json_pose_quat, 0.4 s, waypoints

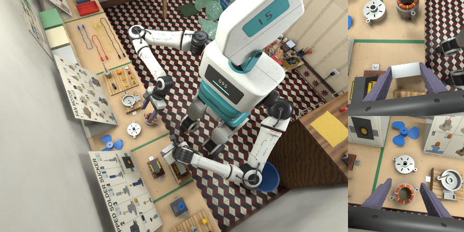R 426 -217 930, 42 -11 -90, -25 -97 0, 76. L 453 1 853, -3 -42 -91, -100 7 0, 68. Camera 647 179 1887, -31 -27 -91, -74 67 6
{"right": {"position": [0.426, -0.217, 0.930], "rotation": [0.029, 0.967, -0.121, 0.221], "gripper": 0.076}, "left": {"position": [0.453, 0.001, 0.853], "rotation": [0.157, 0.664, -0.716, 0.148], "gripper": 0.068}}

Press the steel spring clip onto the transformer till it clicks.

{"left": {"position": [0.469, 0.004, 0.927], "rotation": [0.120, 0.807, -0.550, 0.178], "gripper": 0.058}}
